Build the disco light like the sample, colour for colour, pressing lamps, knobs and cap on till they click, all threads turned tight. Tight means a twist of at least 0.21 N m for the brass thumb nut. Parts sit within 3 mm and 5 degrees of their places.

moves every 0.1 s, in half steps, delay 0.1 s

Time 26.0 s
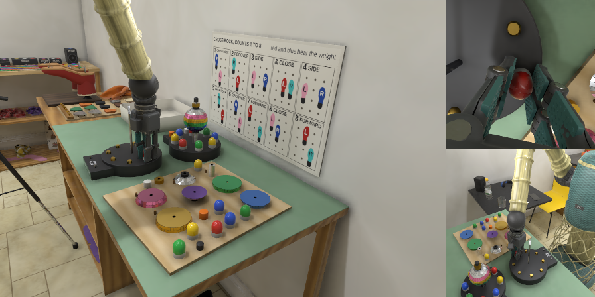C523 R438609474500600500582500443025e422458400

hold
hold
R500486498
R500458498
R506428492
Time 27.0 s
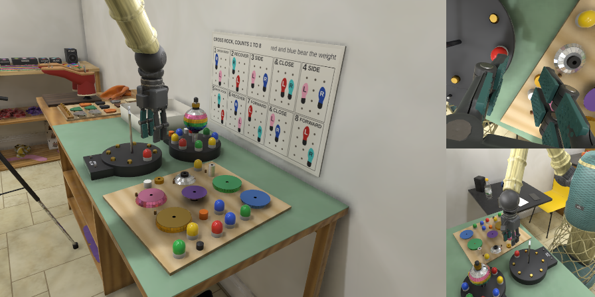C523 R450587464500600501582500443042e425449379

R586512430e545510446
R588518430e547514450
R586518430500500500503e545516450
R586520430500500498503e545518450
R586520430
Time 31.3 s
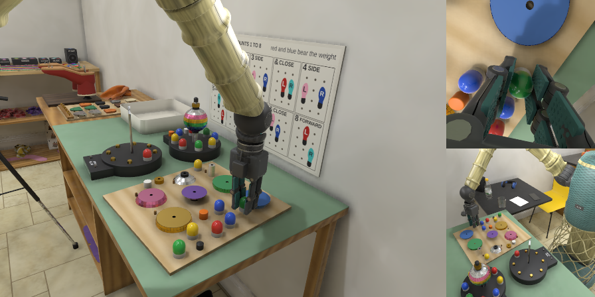C523 R514607413500600501582500443024e458469343

R443444563
R430468574
R426484582500500502500e473480557
R423492586e475486559
R422496584e473488563
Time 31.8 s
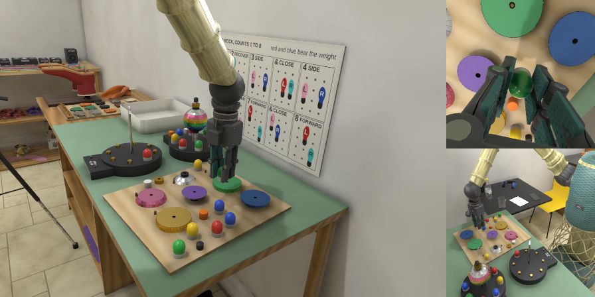C523 R497598433500600500582500443024e449461356

R422498584e471490565
R419496586e469492564
R422496584e466494566
R424496584e464494566
R422496584e465496564
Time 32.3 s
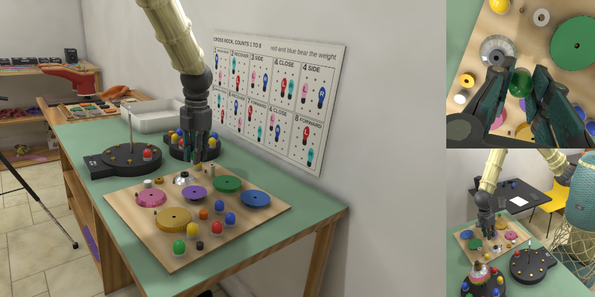C523 R474597458500600500582500443024e440458375

R422496584e463500564
R422498584e463502564
R422498584e461504564
R422498584e461506564
R424504582e463512564
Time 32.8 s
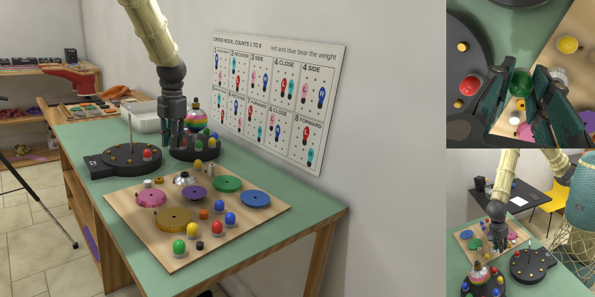C523 R453597481500600500582499443024e429459393

R428514576
R447516557
R466512536
R483506517
R496502504
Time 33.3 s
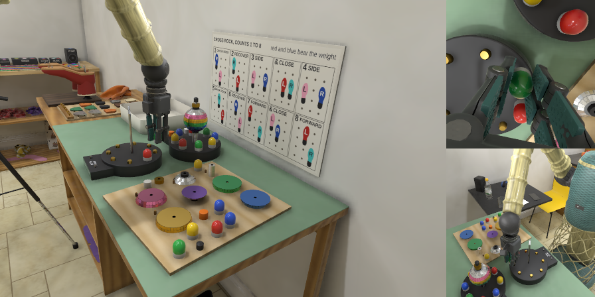C523 R443600492500600500582500443024e422462405

hold
hold
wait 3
R502500498
hold
hold
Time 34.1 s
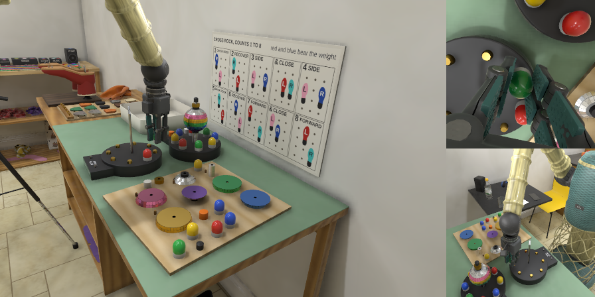C523 R443600492500600500582500443024e423462405

R498500500
hold
R496506496
R493518490
R491524485
R493522486
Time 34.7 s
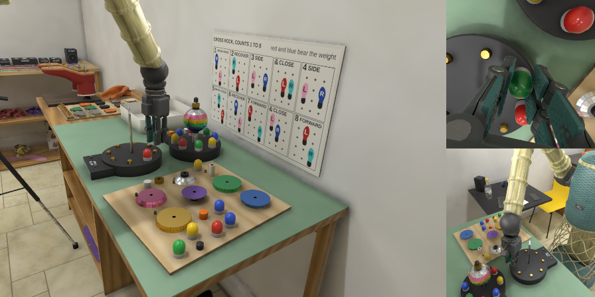C523 R442603490500600500582500443024e423463405

R495520490
R496518494
R498516500
R498514502
R500514500
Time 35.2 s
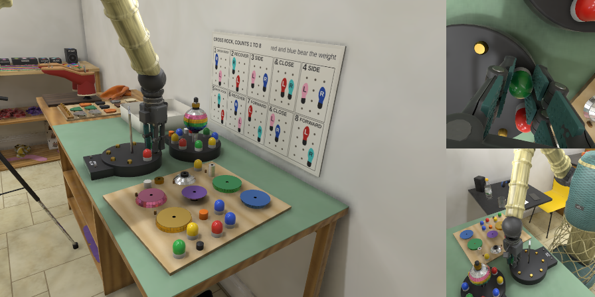C523 R441608489500600500582500443024e423464407

R500516500
R500522500
R500526500
R500528500
hold
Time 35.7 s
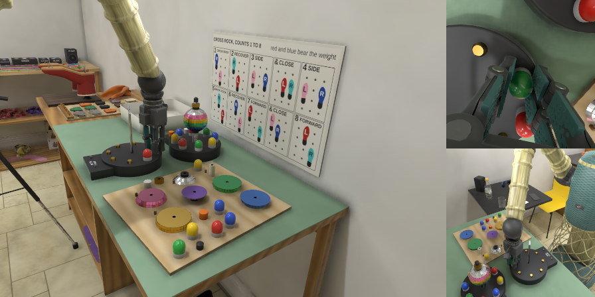C523 R441609488501600500582500442024e423465408

hold
hold
hold
R500508500
R500498500
R500496500
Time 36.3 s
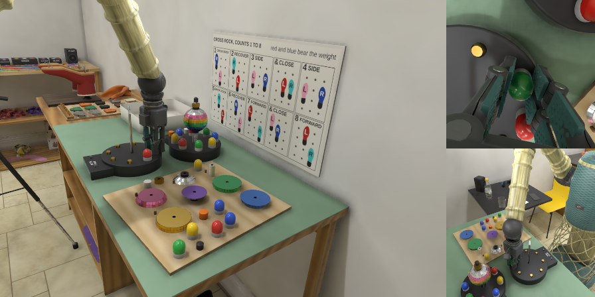C523 R441610488500600500582500442024e423465408

hold
hold
R500496500500500500518
hold
hold
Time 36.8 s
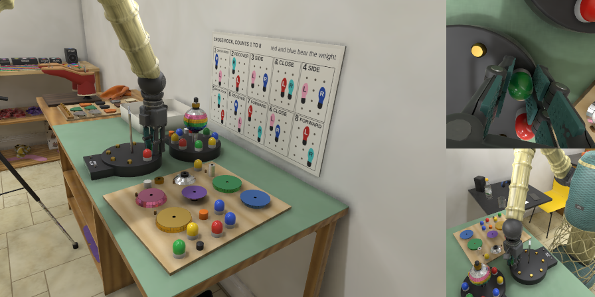C523 R441609488500600500582500442042e423464408

hold
R500486500
R500460500e501484476
R504432492
R511414483500502500500
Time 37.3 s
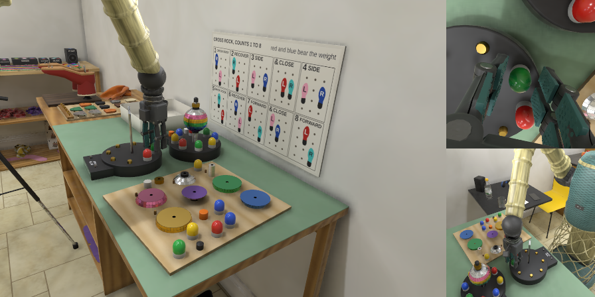C523 R442599487500600500582500442042e422461403

R526420467500504500500
R541440450500504502500
R553468435498504502500
R562490425498506500500
R564506421500506500500e535494444
